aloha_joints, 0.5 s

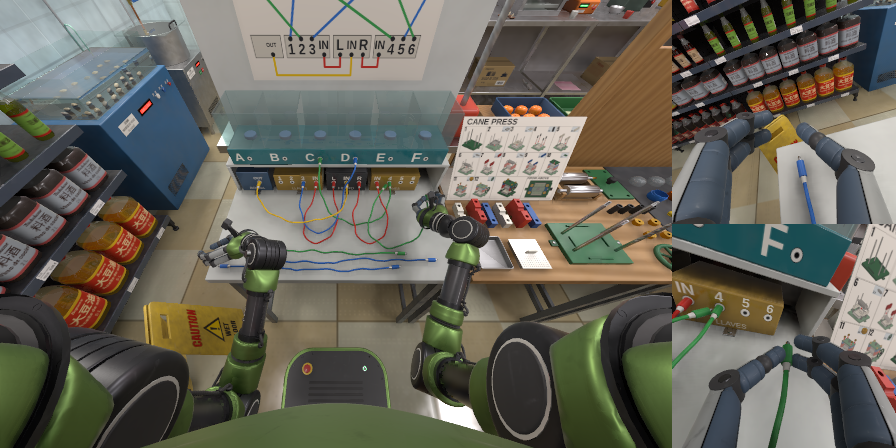R joints 20 1 120 45 -79 41, 626 -316 912, 92 -17 -34, -3 -92 38, 6, tips 0 -7 144, 12 19 147, -12 13 146. L joints -12 -11 134 -48 -85 131, 412 363 927, 0 94 -34, 91 -14 -38, 26, tips 0 22 146, 12 -21 147, -12 -21 147. Torso joints 508. Base. Head 0 55. Camera 105 -1 1503, 57 0 -82, 0 -100 0
[-0.212, -0.191, 2.343, -0.837, -1.480, 2.294, 0.21, 0.000, 0.022, 0.146, 0.012, -0.021, 0.147, -0.012, -0.021, 0.147, 0.351, 0.014, 2.087, 0.778, -1.376, 0.710, 0.05, 0.000, -0.007, 0.144, 0.012, 0.019, 0.147, -0.012, 0.013, 0.146, 0.508, 0.000, 0.000, 0.000, -0.002, 0.958]

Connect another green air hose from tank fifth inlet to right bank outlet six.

[-0.212, -0.191, 2.342, -0.837, -1.480, 2.294, 0.21, 0.000, 0.022, 0.146, 0.012, -0.021, 0.146, -0.012, -0.022, 0.146, 0.308, 0.105, 1.894, 0.810, -1.345, 0.595, 0.00, 0.000, 0.004, 0.139, 0.012, 0.019, 0.146, -0.012, -0.007, 0.136, 0.508, 0.000, 0.000, 0.000, -0.002, 0.958]
